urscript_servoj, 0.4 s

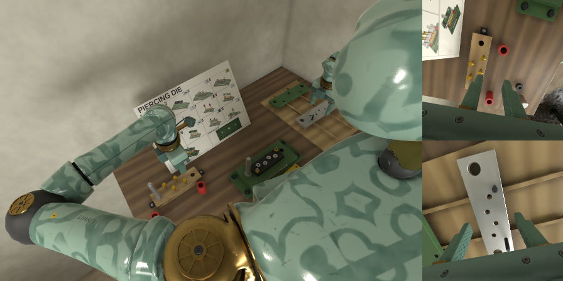R joints 85 49 -110 73 -108 73 -99, 514 -383 54, 0 1 -100, -98 -21 0, 72. L joints 88 60 -91 123 116 -103 21, 385 253 191, 1 -1 -100, -97 -26 0, 32. Torso joints 389. Base. Camera -12 215 779, 60 -12 -79, -33 -94 -12
servoj([1.4869, 0.8634, -1.9233, 1.2703, -1.8814, 1.2700, -1.7241]) # right
rq_move(89) # right
servoj([1.5398, 1.0507, -1.5925, 2.1523, 2.0177, -1.8026, 0.3602]) # left
rq_move(180) # left
set_torso([0.389])
set_base([0.000, 0.000, 0.0000])

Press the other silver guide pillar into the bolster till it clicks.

servoj([1.4866, 0.8627, -1.9235, 1.2692, -1.8814, 1.2700, -1.7245]) # right
servoj([1.4381, 1.2441, -1.5500, 2.0273, 1.9490, -1.7204, 0.0106]) # left
set_base([0.000, 0.000, 0.0001])
